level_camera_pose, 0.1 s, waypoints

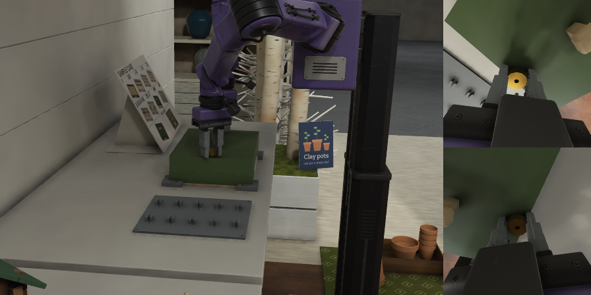R 12 442 1761, 0 100 0, -39 0 92, 29. L -21 442 1483, 0 100 0, 86 0 50, 29. Base. Camera 533, 0 28 96, 100 -2 0
R503611690500600500461500592029 L495611621500600500586500550029 B500500500

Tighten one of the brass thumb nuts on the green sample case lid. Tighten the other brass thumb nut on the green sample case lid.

R503610690500600500541500591019 L495610620500600500596500470020
